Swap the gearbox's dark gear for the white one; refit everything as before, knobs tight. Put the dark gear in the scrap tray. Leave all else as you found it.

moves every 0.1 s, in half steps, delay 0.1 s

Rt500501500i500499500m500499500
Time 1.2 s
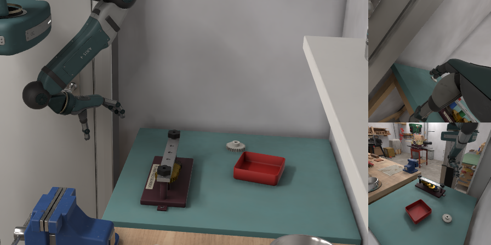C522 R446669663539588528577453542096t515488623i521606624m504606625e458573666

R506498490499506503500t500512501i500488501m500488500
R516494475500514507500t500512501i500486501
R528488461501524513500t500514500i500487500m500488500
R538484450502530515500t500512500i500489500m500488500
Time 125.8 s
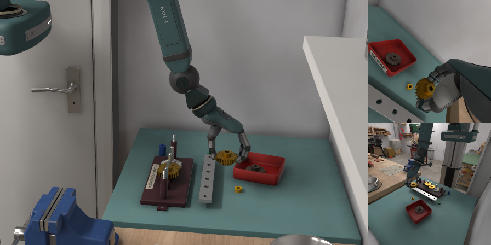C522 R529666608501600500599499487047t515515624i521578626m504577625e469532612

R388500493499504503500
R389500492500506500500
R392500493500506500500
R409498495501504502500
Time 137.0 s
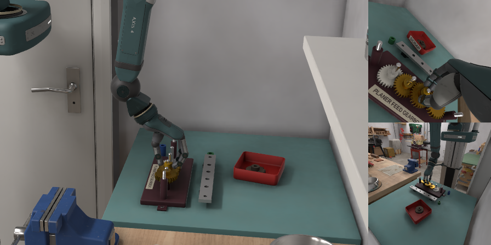C522 R495675617500600500600500491028t515523624i522566626m504566625e470534615

hold
R500498500
hold
R500486500
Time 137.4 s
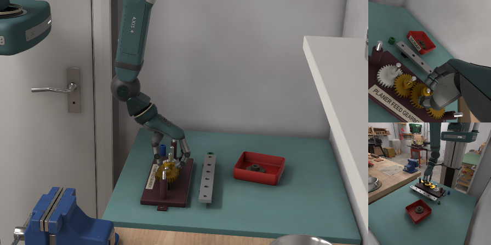C522 R495675617500600500600500491033t515523625i522571626m504571625e470534615

R500462500
R511452515500496500500
R530460545500488500500
R547476570500482500500
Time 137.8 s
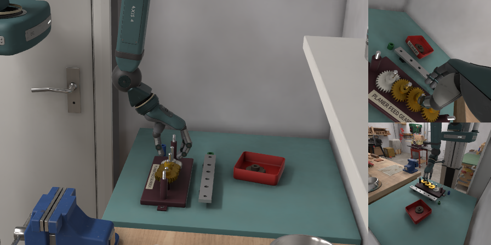C522 R496668619500600500600500493033t515523625i522570626m504571625e468528616

R554488582500480500500
R556496585500480500500
R556498585500480500500
R555502584500482500500
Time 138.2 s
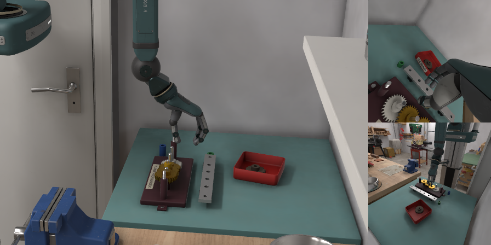C522 R508665635500600500600500508033t515523625i522570626m504571625e468525627

R556506585500484500500
R554518582502486499500
R549534578502486499500
R540552562500490500500
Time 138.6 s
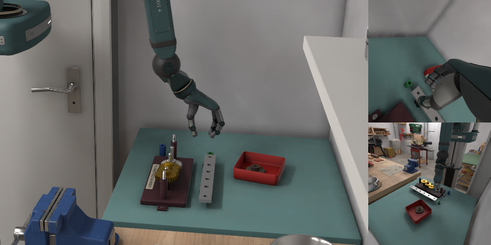C522 R519668652500600500598500519033t515523625i522570626m504571625e468529637

R527568542500494500500
R513564523501496497500
R502544508m500499500
R498520501
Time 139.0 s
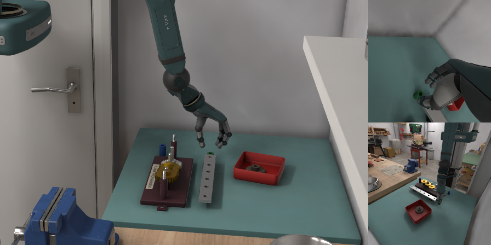C522 R525681660500600500597500524033t515523625i522570626m504571625e470543642

R500506500
hold
hold
hold
R499514498t500506500i500493500m500495500
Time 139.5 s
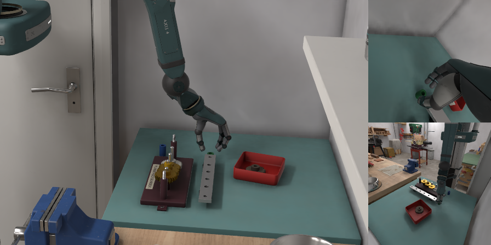C522 R524682660500600500597500524032t515523625i522570626m504570625e470546643

R501530497
R501534497t500505500i500493500m500495500
R501528497t500505500i500493500m500495500
R499516498t499505500i500493500m500495500
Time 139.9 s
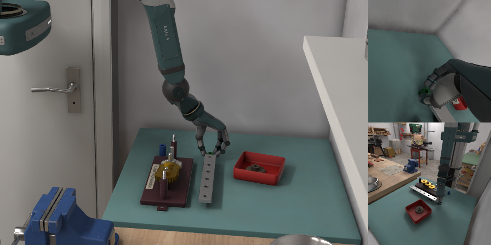C522 R524687660500600500597500524021t516528625i522564626m504565625e470551643

Rt499505500i499493499m500495500
Rt500503500i499492499m500495500
Rt501504499i500496499m500499500
Rt501510497i500495498m501499499
